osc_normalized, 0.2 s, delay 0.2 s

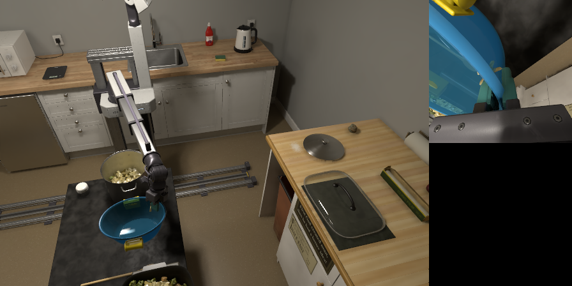R 930 156 1011, 20 -19 -96, -70 66 -28, 9. Base. Camera 1758 237 2107, -73 17 -67, 23 97 0

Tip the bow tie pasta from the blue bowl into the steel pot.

[0.003, 0.000, -0.125, 0.000, 0.000, 0.000, 1.00, 0.000, 0.000, 0.000]
